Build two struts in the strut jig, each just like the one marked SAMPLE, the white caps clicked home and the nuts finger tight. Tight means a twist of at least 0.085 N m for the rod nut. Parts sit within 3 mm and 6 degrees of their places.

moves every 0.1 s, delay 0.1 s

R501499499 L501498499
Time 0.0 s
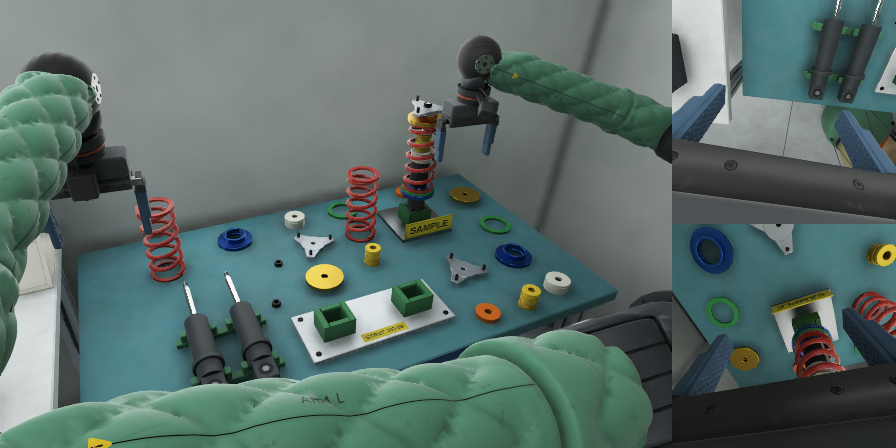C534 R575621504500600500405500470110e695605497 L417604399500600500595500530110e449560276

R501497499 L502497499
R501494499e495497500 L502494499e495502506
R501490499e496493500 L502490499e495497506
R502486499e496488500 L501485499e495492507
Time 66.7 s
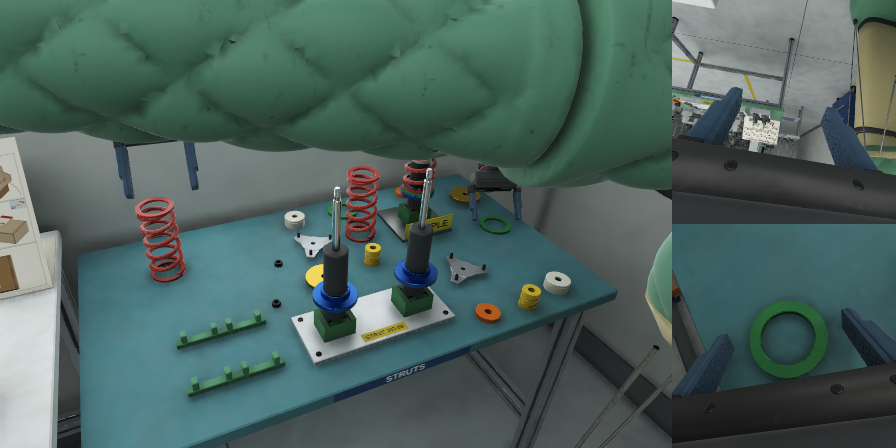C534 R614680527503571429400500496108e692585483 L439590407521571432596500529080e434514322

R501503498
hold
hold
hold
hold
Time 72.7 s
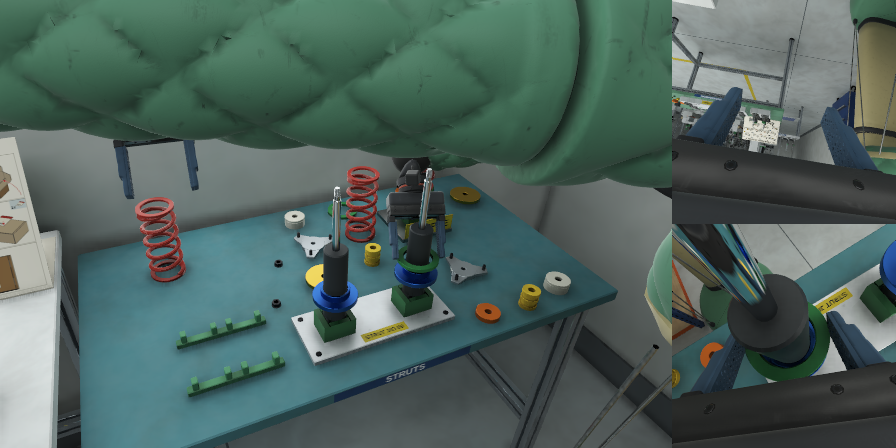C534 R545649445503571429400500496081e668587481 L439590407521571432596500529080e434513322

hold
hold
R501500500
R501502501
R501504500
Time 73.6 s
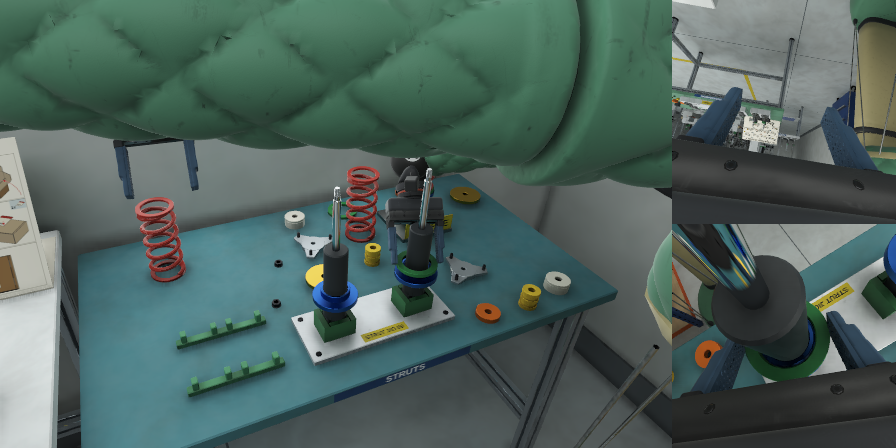C534 R545653445503570429400501496081e667588480 L439590407521571432596500529080e434513322

R501505500
R501504500
R501503500
R501502500
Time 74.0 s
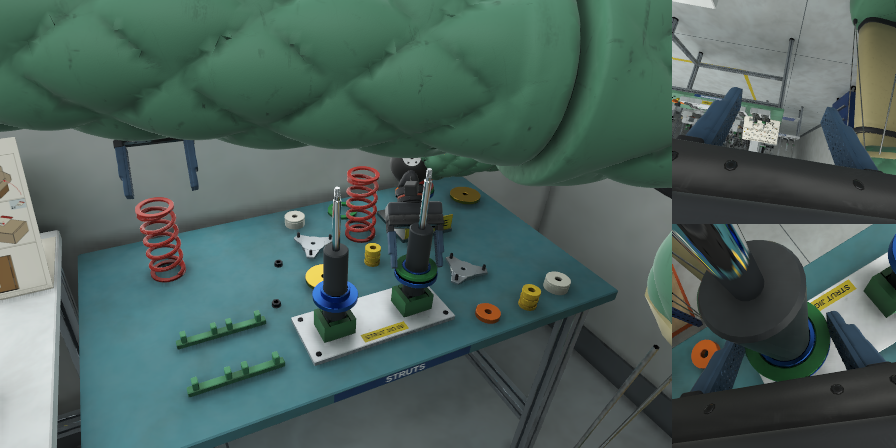C534 R545655445503571429400500496081e667589479 L439590407521571432596500529080e434513322

hold
hold
R501499499500500501527
hold
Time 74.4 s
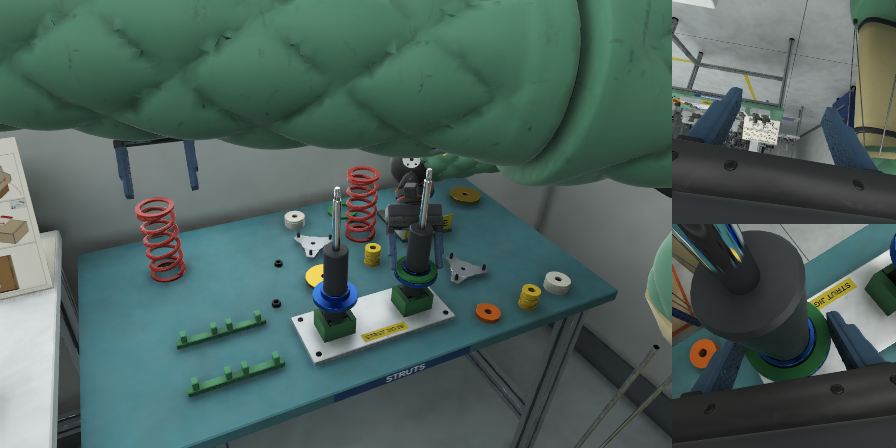C534 R545656445503571429400501496081e667590479 L439590407521571432596500529080e434513322

hold
hold
hold
hold
R501495510
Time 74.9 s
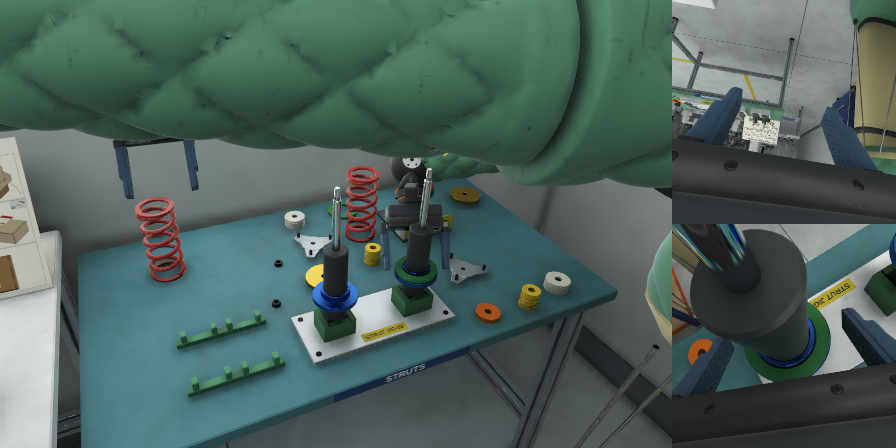C534 R545656445503571429400500496108e667590479 L439590407521571432596500529080e434513322

R501491522
R502487536
R507486543
R524490535
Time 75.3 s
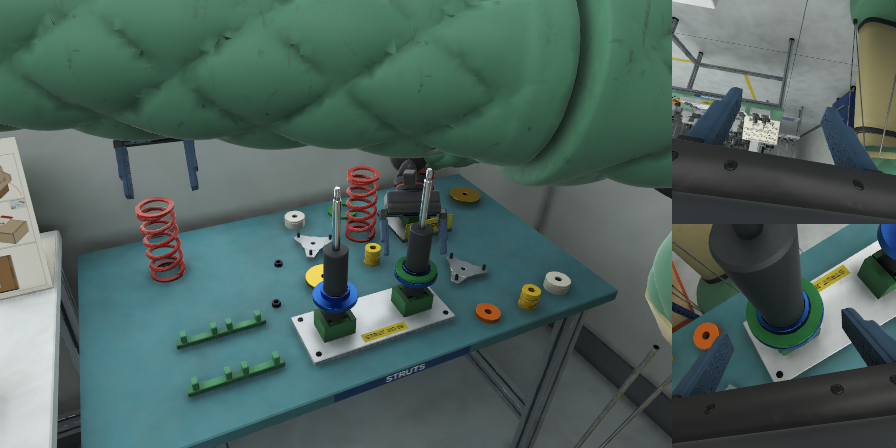C534 R545652457503571429400500496108e667587480 L439590407521571432596500529080e434513322

R541497521e527493507
R551502510
R554504505
R555506502
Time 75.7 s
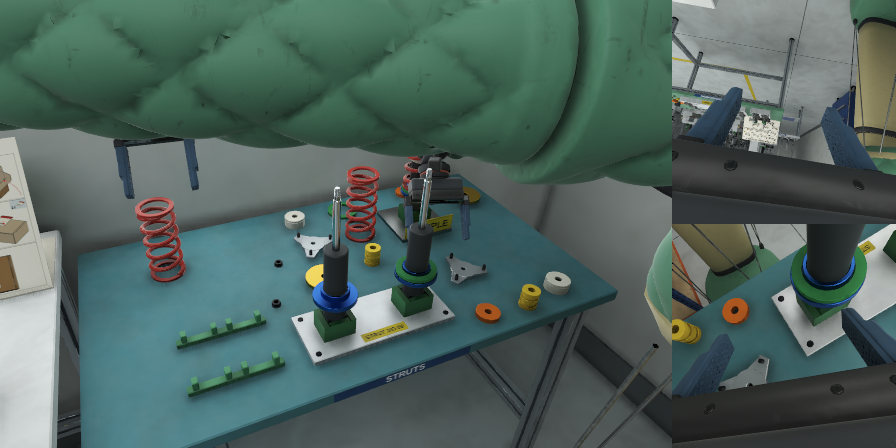C534 R562652465503571429400499496108e680583483 L439590407521571432596500529080e434513322

R554506503
R554506503
R554506502
R554506502
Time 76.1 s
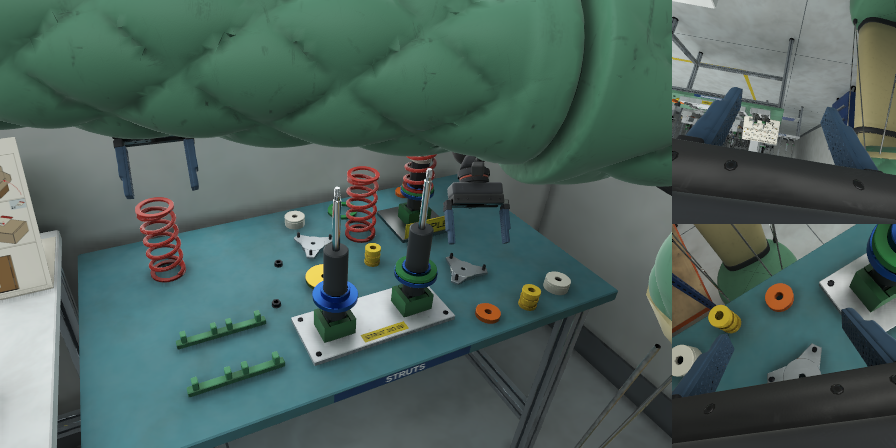C534 R584655466502571430400499496108e701583482 L439590407521571432596500529080e434513322

R555505503e538494495
R556505503
R555505503
R555506502
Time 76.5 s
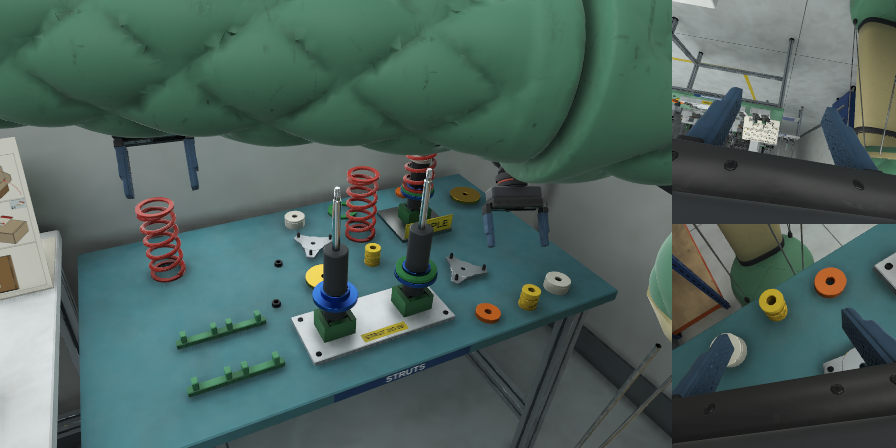C534 R607658467502571429400499496108e721581479 L439590407521571432596500529080e434513322

R553507502
R546512500
R536518498
R521521496e505505495
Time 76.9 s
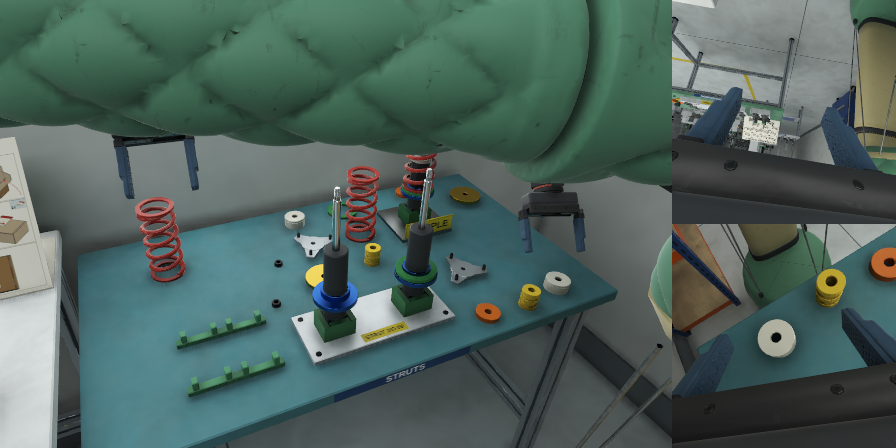C534 R627662468502571429400499496108e739579473 L439590407521571432596500529080e434513322

R509520495
R503513497
hold
R501499499
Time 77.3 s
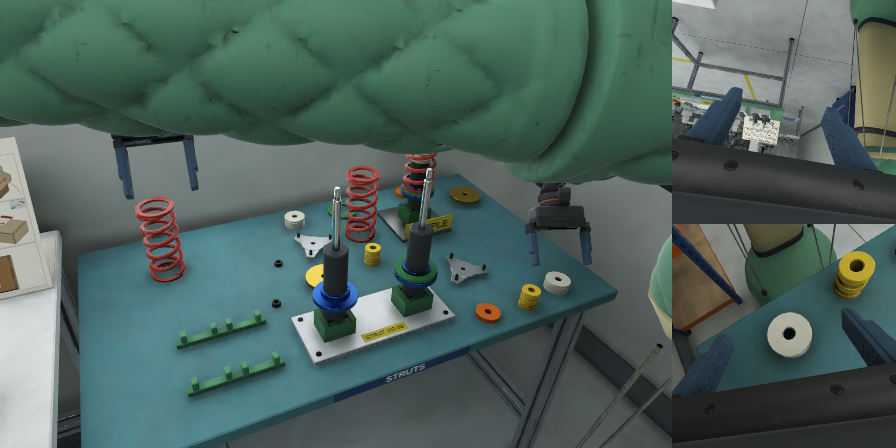C534 R631670466503571429400500496108e741581471 L439590407521570432596500529080e434513322

hold
R501500499500500500470
R501508497
R500517494
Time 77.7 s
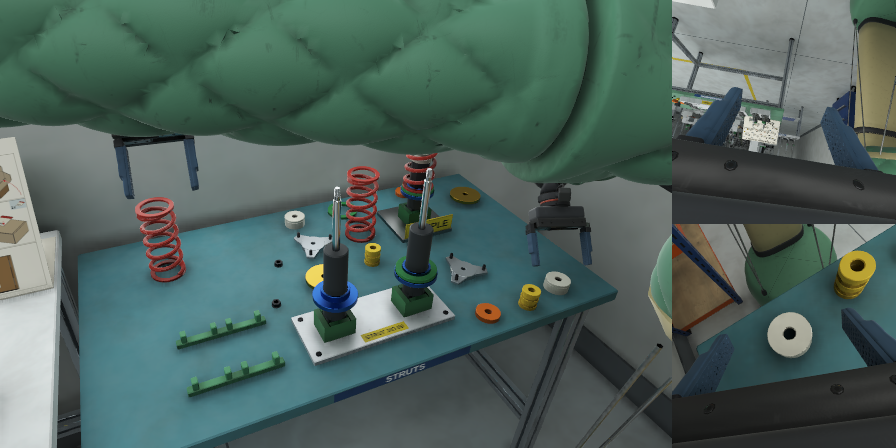C534 R631670466503571429400500496103e741581471 L439590407521571432596500529080e434513322

R500524492
R501526492
R502519495
R501510497
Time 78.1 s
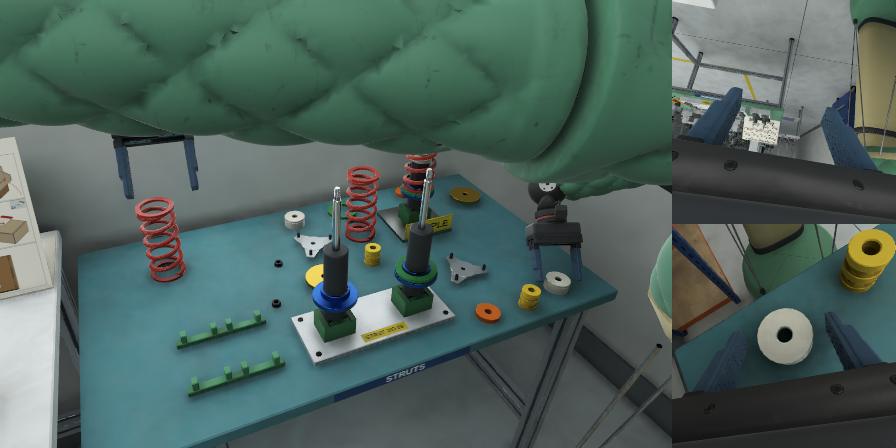C534 R631681463503570429400500496078e739586469 L439590407521571432596500529080e434513322

R501504498
hold
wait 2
R501499500500500500460
R501499500500500500460
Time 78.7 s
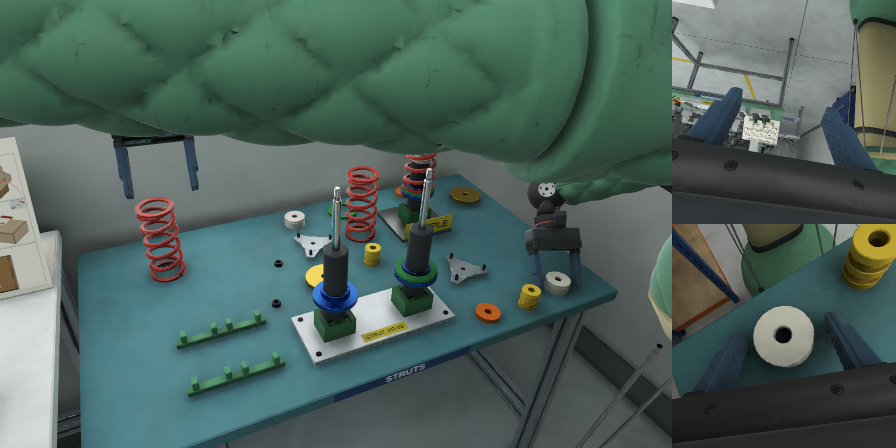C534 R631682463503571429400500496078e738587469 L439590407521571432596500529080e434513322

R501499499500500500460
R501498499501500500460
R501499499501500500460
R501499500500500500490
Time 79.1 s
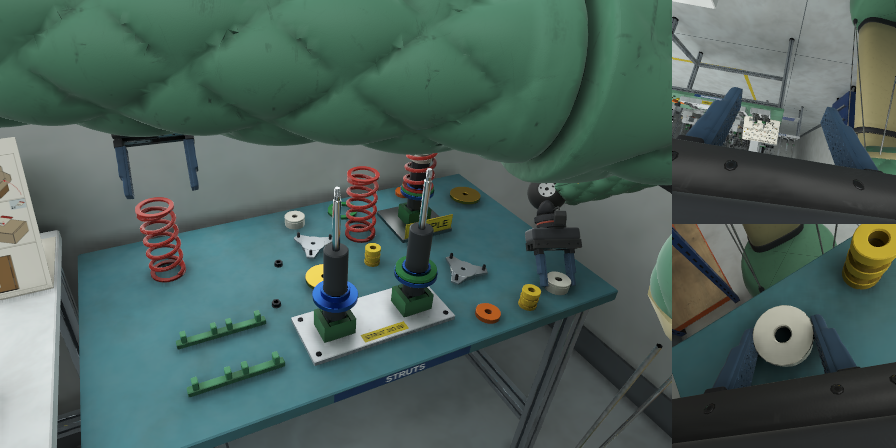C534 R631682463503571430400500496052e738587469 L439590407521571432596500529080e434513322

R501499499500500500490
R501499500500500500490
R501499500
hold
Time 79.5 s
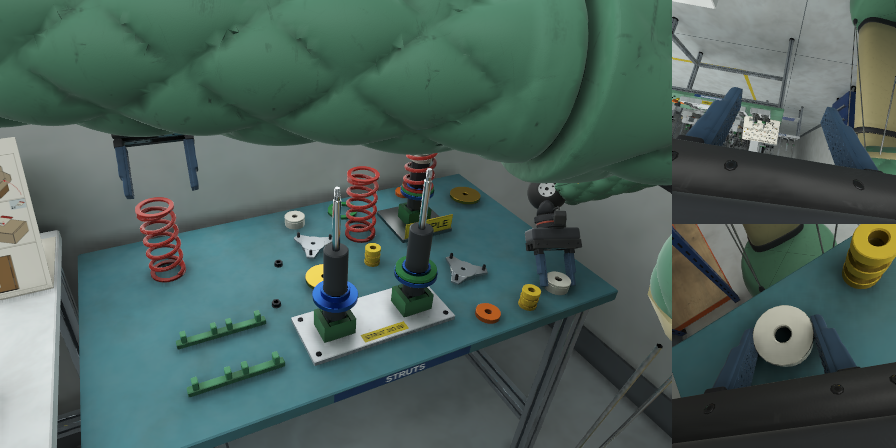C534 R631682463503571429400500496052e738587469 L439590407521571432596500529080e434513322

hold
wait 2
R500487499
R498475498
R491462497e498486509
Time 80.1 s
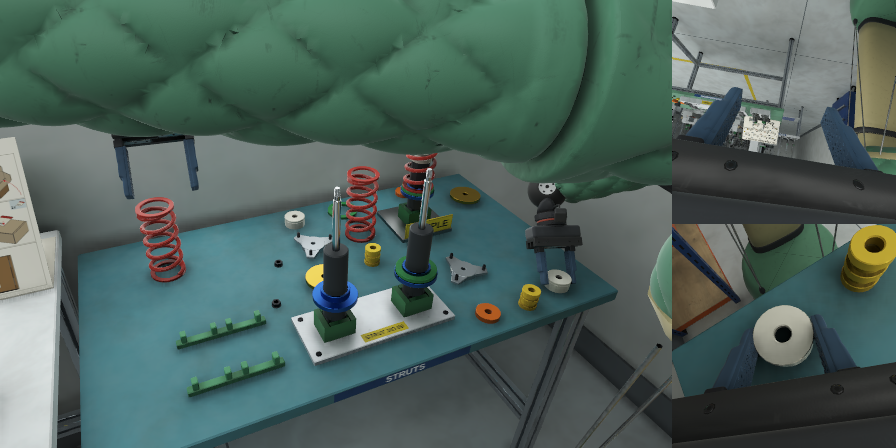C534 R630677463503571430400500496052e739585470 L439590407521570432596500529080e434513322

R484455496e493485512
R475452495e487487513
R470454493e481491513
R467454491e477492514
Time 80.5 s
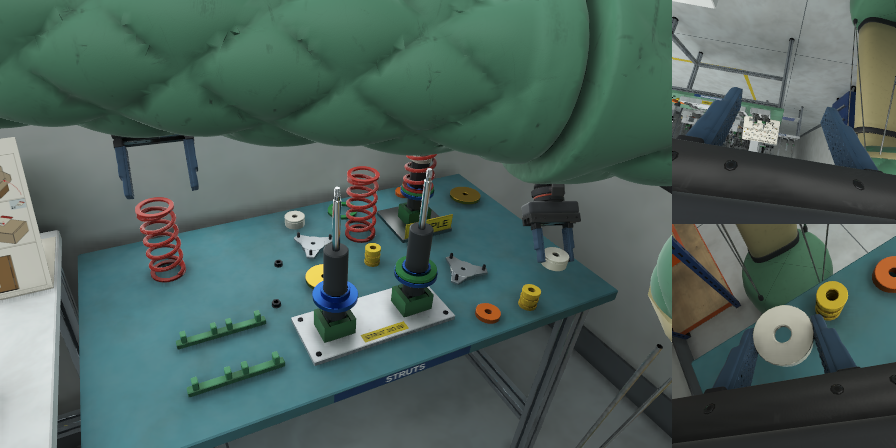C534 R622661461503571430400500496052e738580473 L439590407521571432596500529080e434513322

R468456492e476492514
R468456491e474492514
R468456492e472491514
R468455491
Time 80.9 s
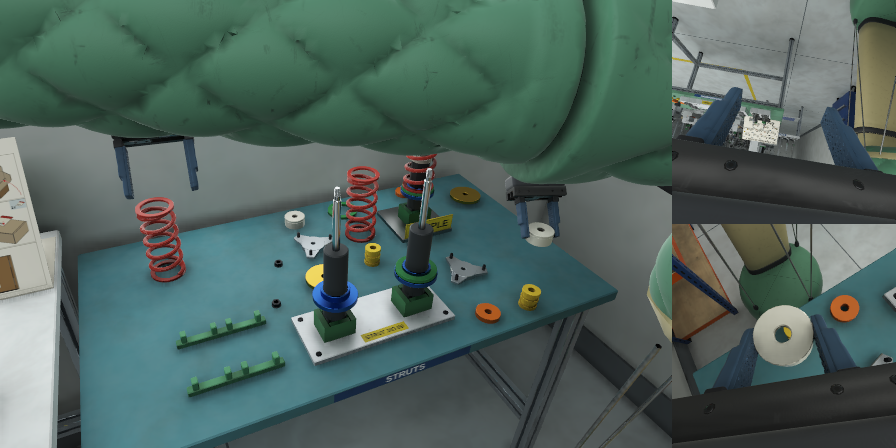C534 R607641458503571430400500496052e728574480 L439590407521570432596500529080e434513322

R468455493
R468456492
R467455492
R468456491e466488513
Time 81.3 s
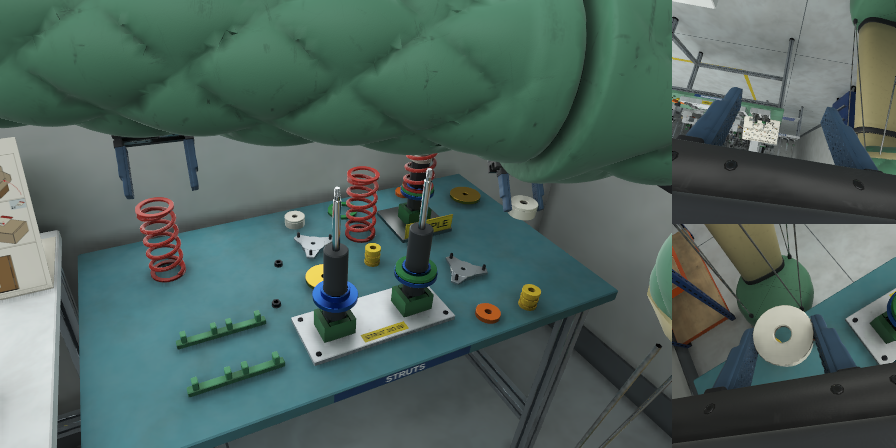C534 R594625455503571430400501496052e720571484 L439590407521570432596500529080e434513322

R467456492e464486513
R467458491e463487511
R465458491e460487510
R464461491e458487509
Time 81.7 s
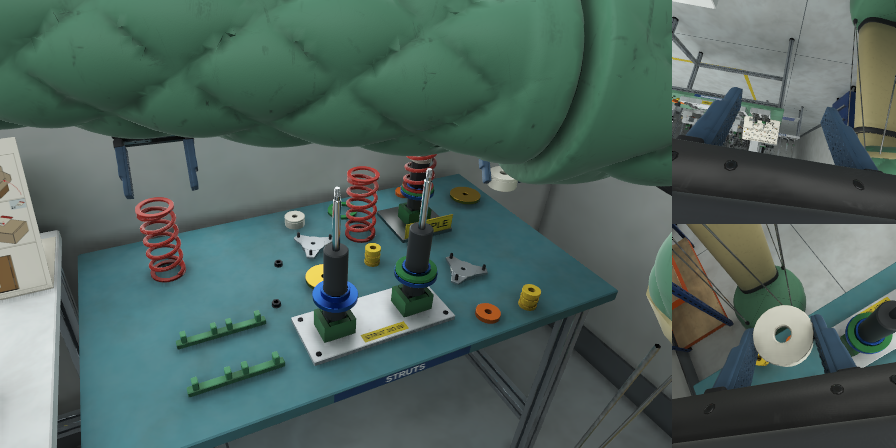C534 R578605452503571430400501496052e703563490 L439590407521571432596500529080e434513322

R461463490499500501500e454490507
R458466490e451491505
R455471489e448489504
R453482488e446492501
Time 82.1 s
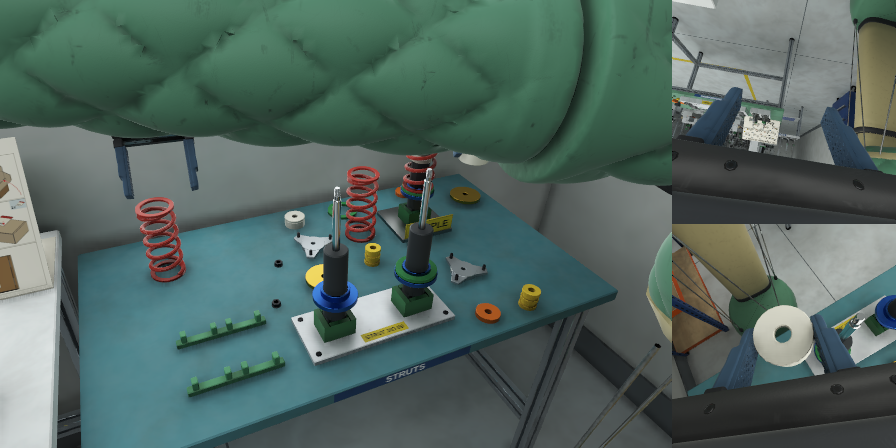C534 R560591448503570429400500496052e685558493 L439590407521571432596500529080e434513322

R454493488e446500497
R467512491
R483526495
R496526498
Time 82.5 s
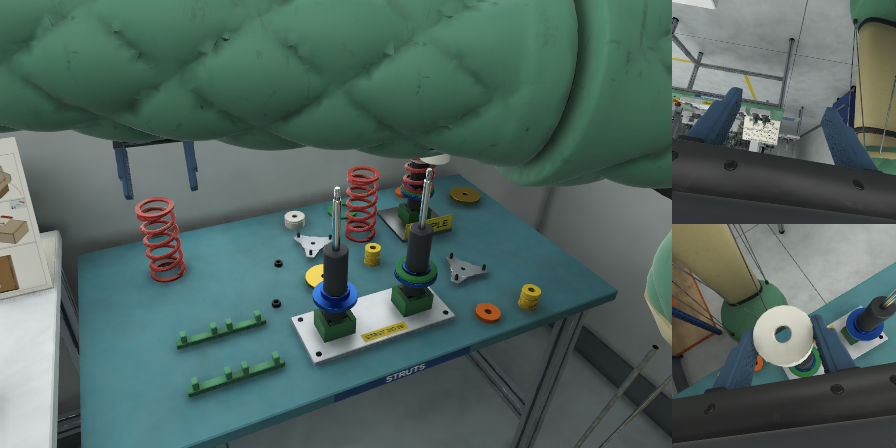C534 R545593445503570429400500496052e671558492 L439590407521571432596500529080e434513322

R501516499
R502506500
hold
hold
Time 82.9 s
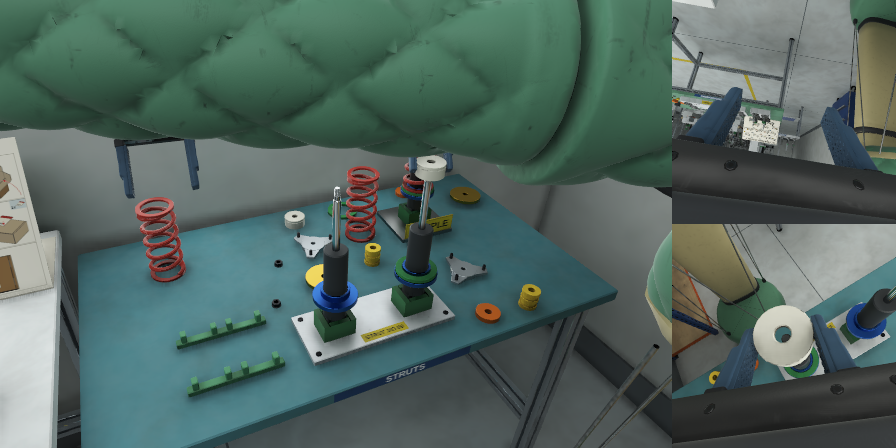C534 R545600445503570429400500496052e670563491 L439590407521571432596500529080e434513322

hold
hold
R502501500
R502503500
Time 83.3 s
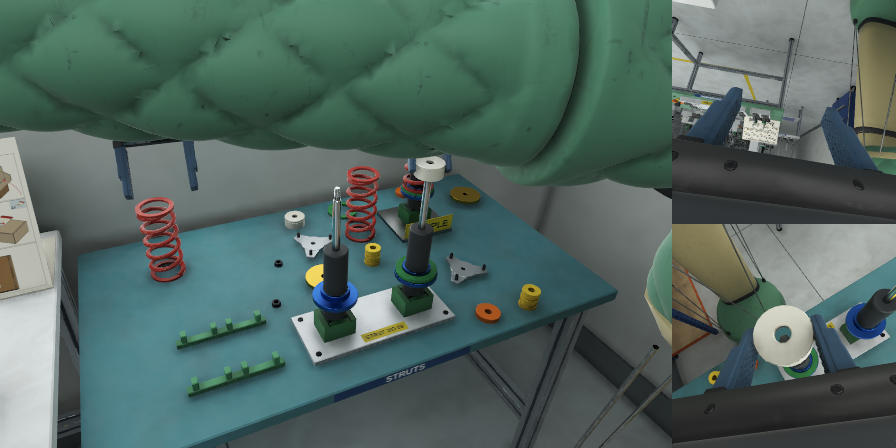C534 R544600445503570429400500496052e670563491 L439590407521571432596500529080e434513322

R502504500
R501504500
R501504499
R501504499
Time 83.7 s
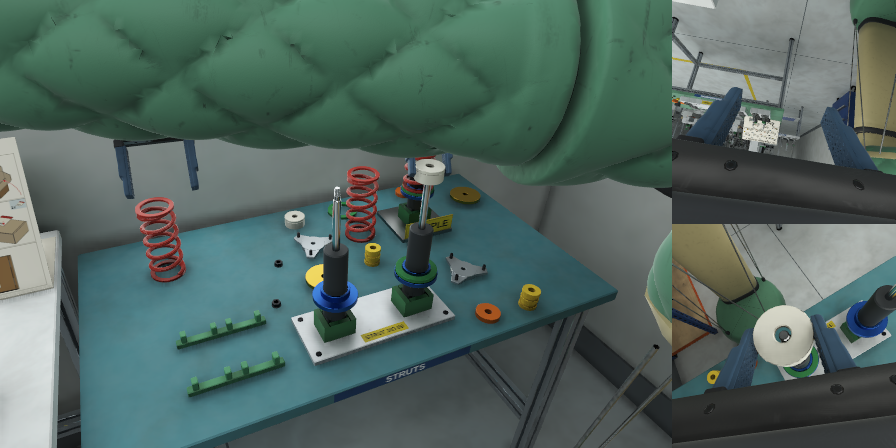C534 R545602445503570429400500496052e670564491 L439590407521571432596500529080e434513322

R501504499
R502504499
R502503499
R502503499
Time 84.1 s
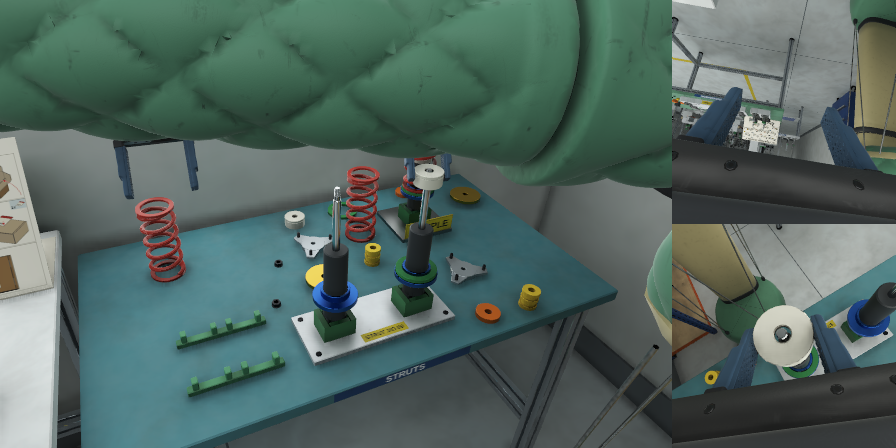C534 R545605445503570429400500496052e670565490 L439590407521571432596500529080e434513322

R501504499
R501504499
R501504500
R501504500
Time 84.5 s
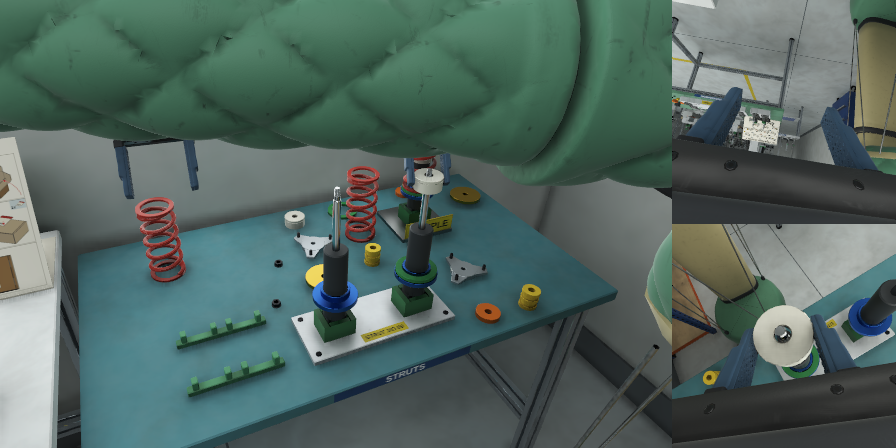C534 R545607445503570429400500496052e670566490 L439590407521571432596500529080e434513322

R501504499
R501503499
R502501499
hold
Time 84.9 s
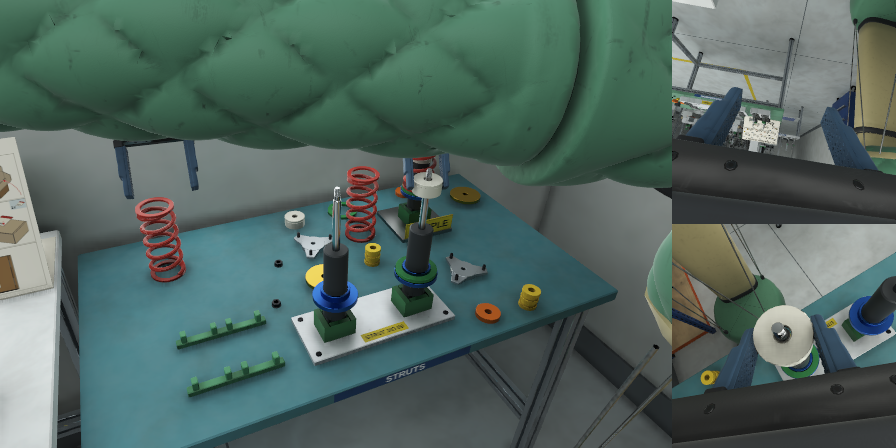C534 R544609445503570429400500496052e670567489 L439590407521571432596500529080e434513322

hold
R501499500
R501501500
R501510499
R501521499
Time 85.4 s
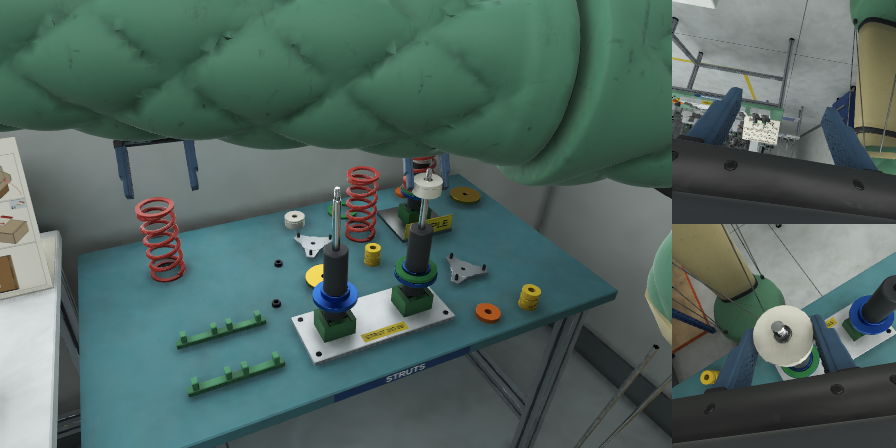C534 R545609445503570429400500496052e670567489 L439590407521571432596500529080e434513322

R501532499e492515493
R502539499501500500500e492517492
R502535499e492515493
R501525500
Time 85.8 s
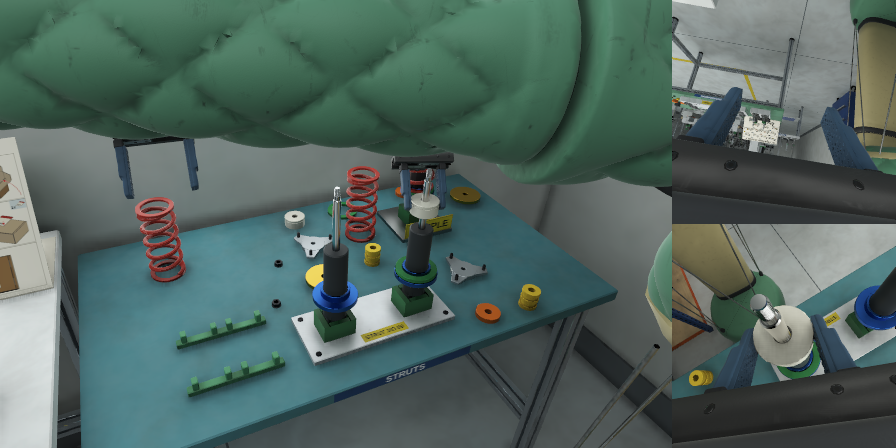C534 R545622445503570429400500496052e670573487 L439590407521571432596500529080e434513322

R501518500
R502515499
R502512499
R501508500
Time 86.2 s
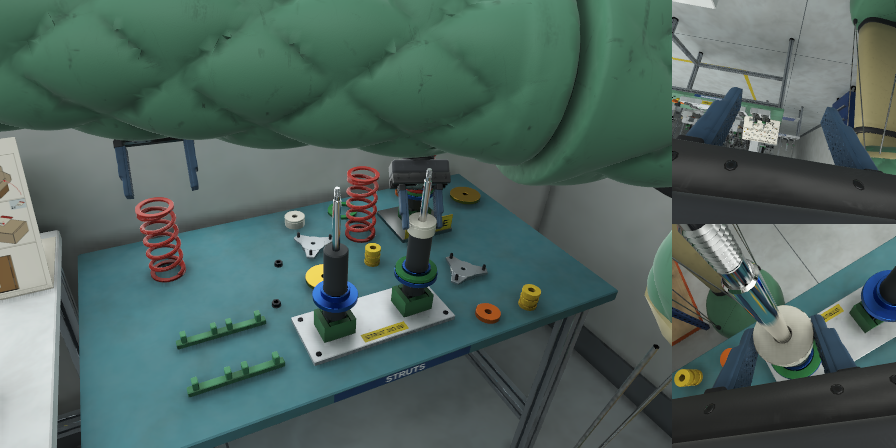C534 R545632445503571429400500496052e669577486 L439590407521571432596500529080e434513322

R501505500
R501504499
R501505499
hold
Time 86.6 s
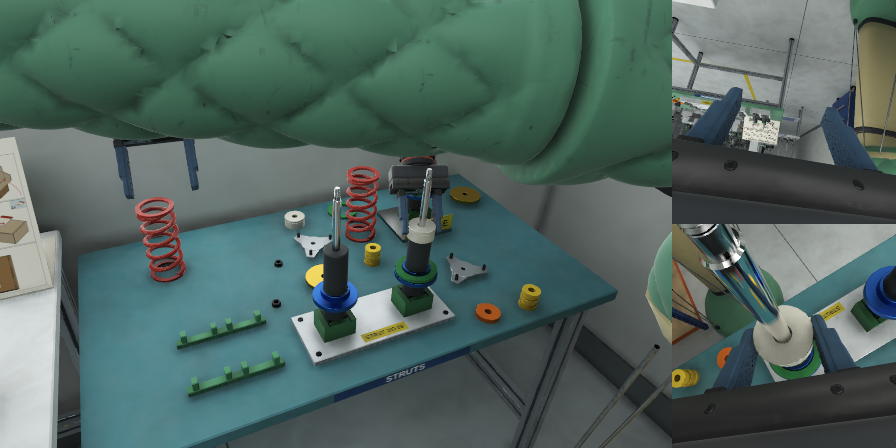C534 R545634445503570429400500496052e669578485 L439590407521571432596500529080e434513322

hold
R501499500
hold
hold
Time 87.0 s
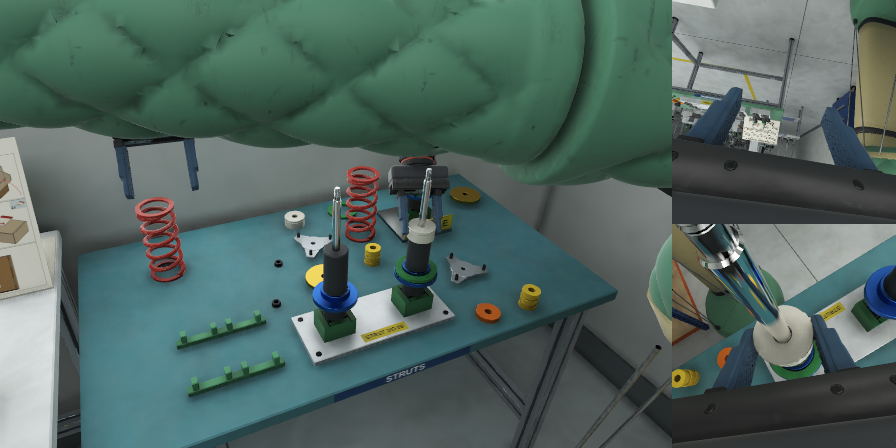C534 R545634445503570429400500496052e669578485 L439590407521571432596500529080e434513322

hold
R502498499500500500500
hold
hold
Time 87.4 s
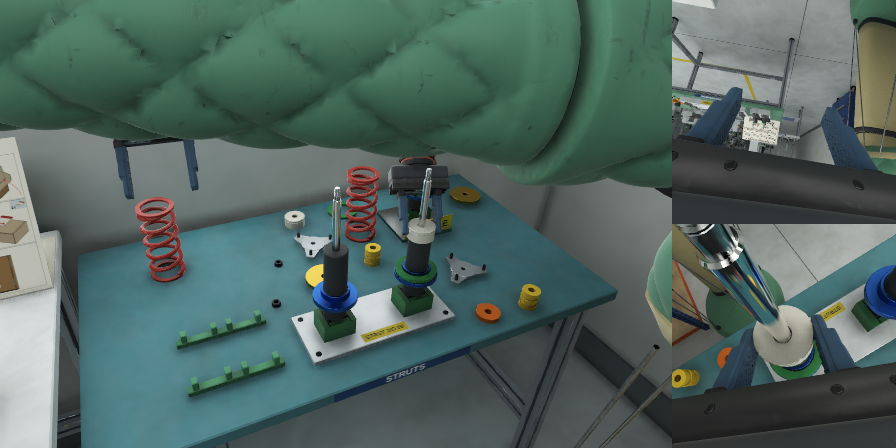C534 R545634445503570429400500496052e669578485 L439590407521571432596500529080e434513322

hold
R501498499500500500526
hold
hold
hold
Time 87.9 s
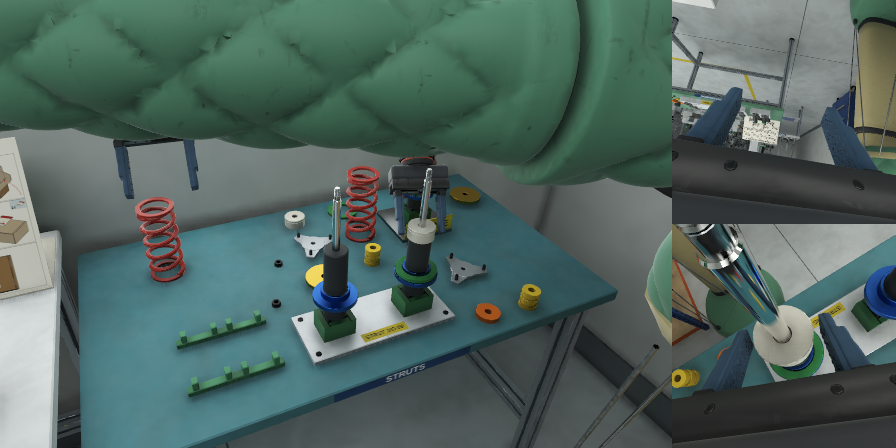C534 R545634445503570429400500496077e669578485 L439590407521571432596500529080e434513322

hold
hold
R501498511
R501496524
R504492539
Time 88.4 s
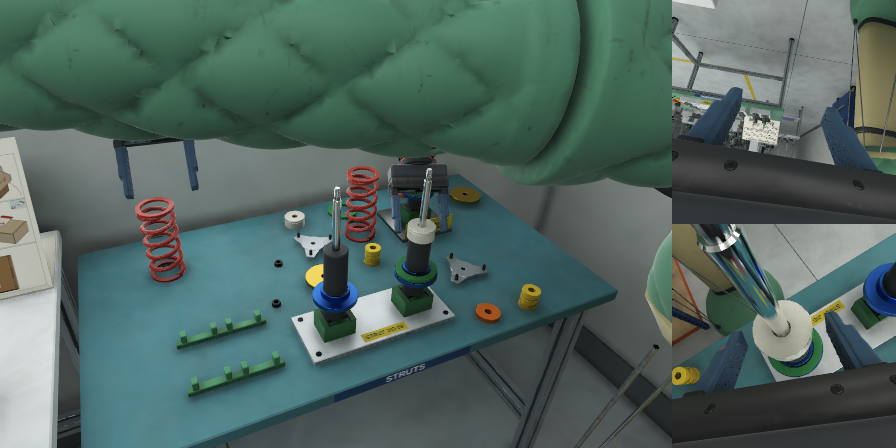C534 R545633450503570429400500496078e669577485 L439590407521571432596500529080e434513322

R511490542
R529499530
R546512510501500500500
R554519496
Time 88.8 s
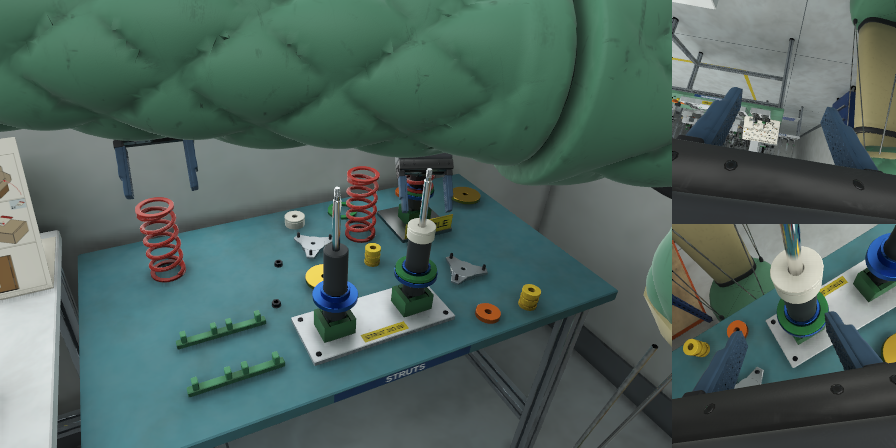C534 R552633462503570429400500496078e674575487 L439590407521570432596500529080e434513322

R556520493e544507498
R554520492
R553520492
R553521492
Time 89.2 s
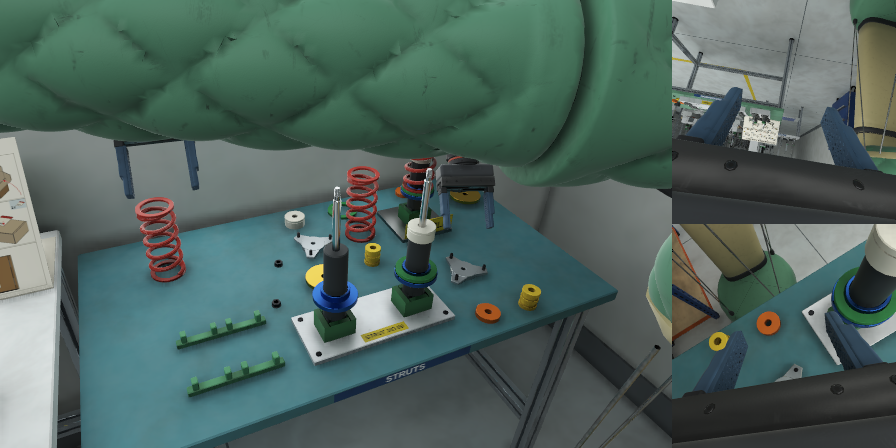C534 R575641459503571430400500496078e695577486 L439590407521571432596500529080e434513322

R553521492
R553520492
R553521492e540502489
R546523492
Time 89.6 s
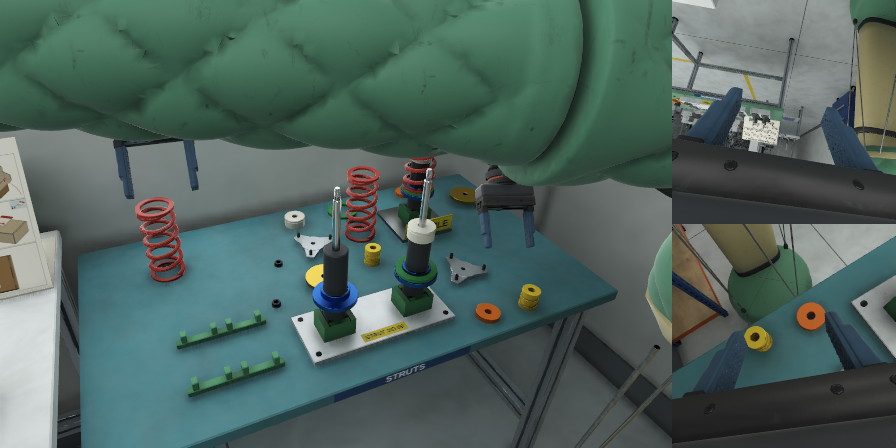C534 R597651456503571430400500496078e715580481 L439590407521571432596500529080e434513322

R535526491500500500500
R521527492
R509523494
R503514496
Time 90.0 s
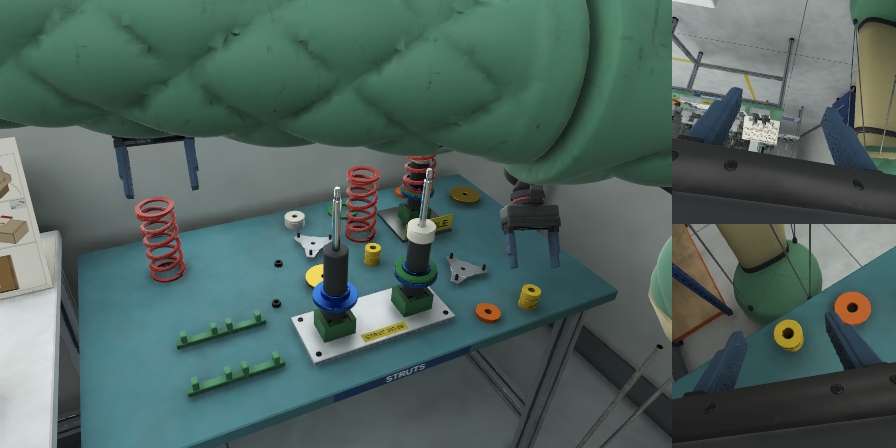C534 R609662452503571429400500496078e727582477 L439590407521571432596500529080e434513322

hold
hold
R502499499
hold
hold
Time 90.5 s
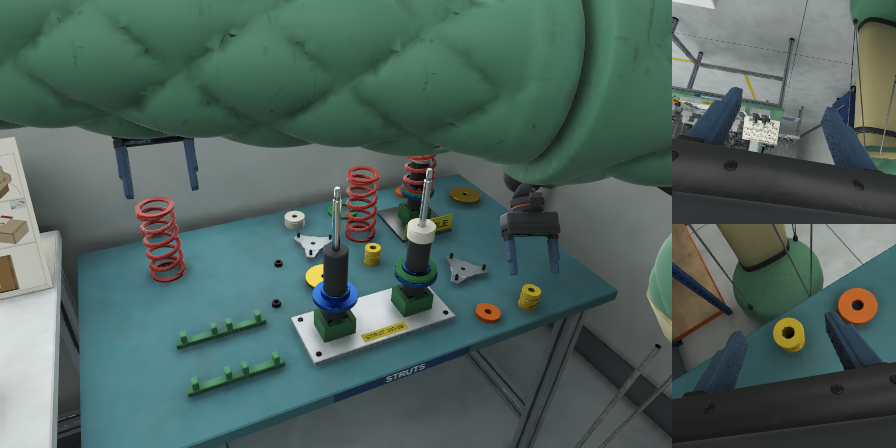C534 R609664452503571429400500496078e727584476 L439590407521571432596500529080e434513322

R501511497500500500484
R501523494
R501531491
R501531492
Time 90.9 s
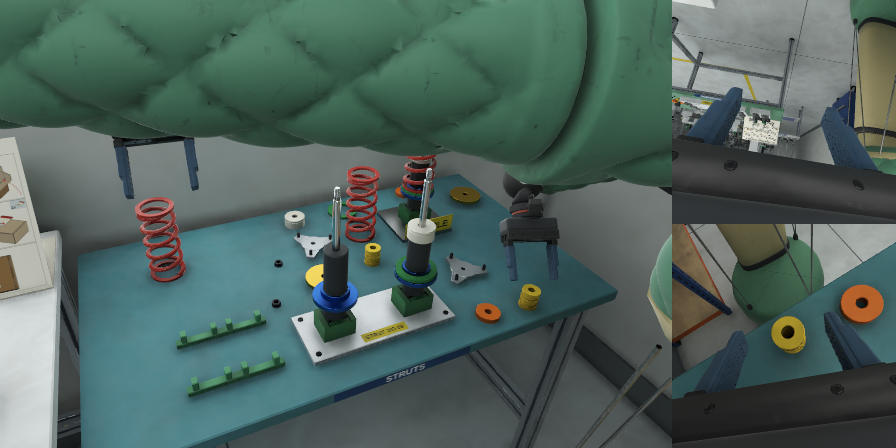C534 R609671450503571429400500496062e725588474 L439590407521571432596500529080e434513322

R501522494
R501512496e491505500
R501504499
R501501499
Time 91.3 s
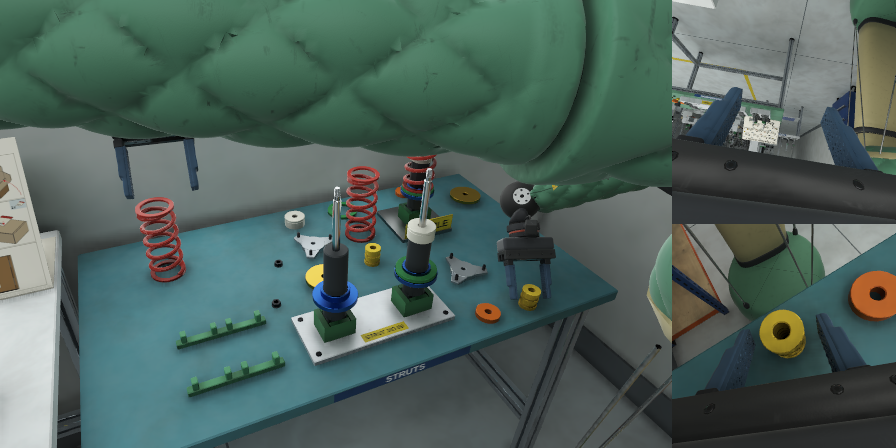C534 R609679448503571429400500496062e723591473 L439590407521571432596500529080e434513322

hold
hold
R501499500500500500460
R501499500500500500460
R501499499500500500460
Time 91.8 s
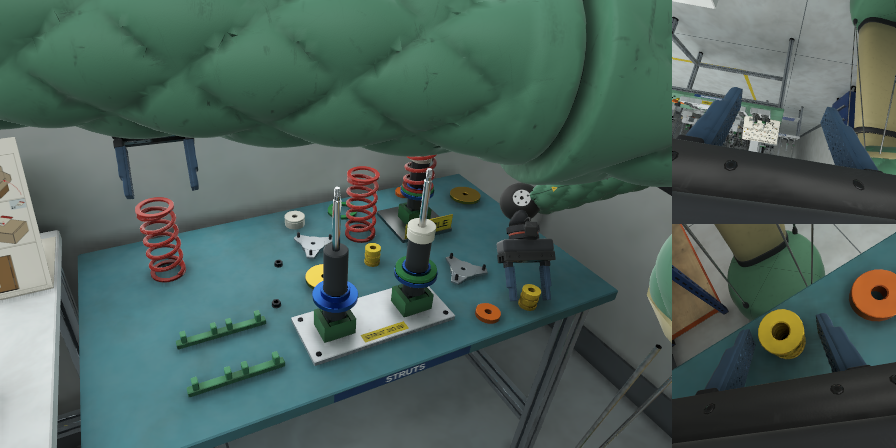C534 R609680448503571429400500496062e723591473 L439590407521571432596500529080e434513322

R501499499500500500460
R501499499500500501490
R501499499500500501490
R501499499500500500490
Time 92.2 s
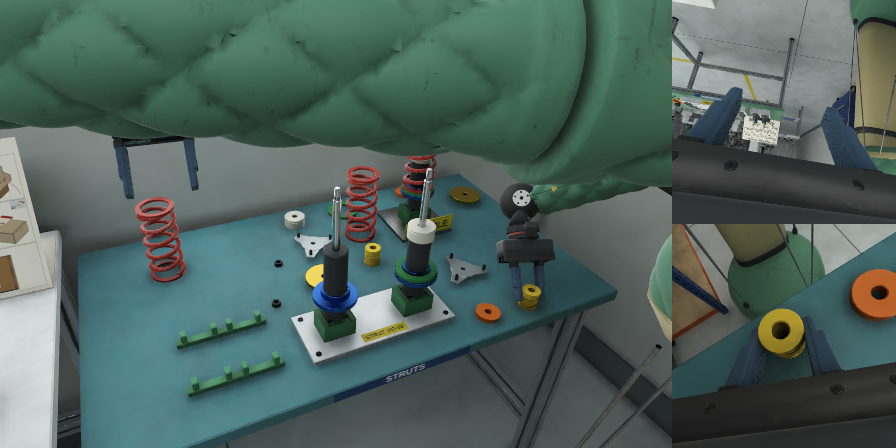C534 R609680448503571429400500496036e724591473 L439590407521571432596500529080e434513322

hold
hold
hold
hold
R501487500
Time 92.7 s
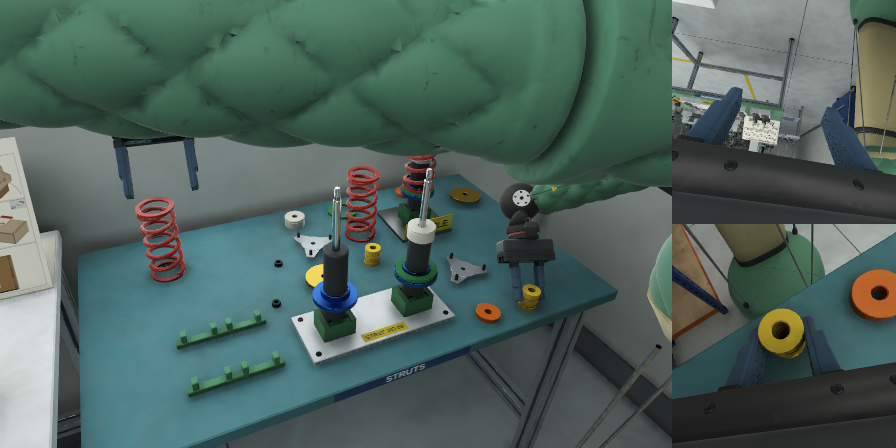C534 R609680448503571429400500496036e723591473 L439590407521571432596500529080e434513322

R499474499
R493459499
R486452498
R479449499
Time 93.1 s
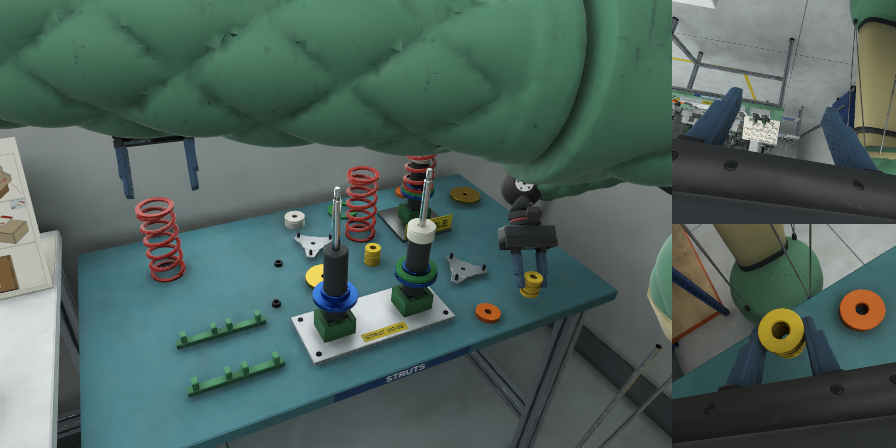C534 R607668448503571430400500496036e725587475 L439590407521571432596500529080e434513322

R474448498e479484515
R473450497e476484515
R473450498
R472449498
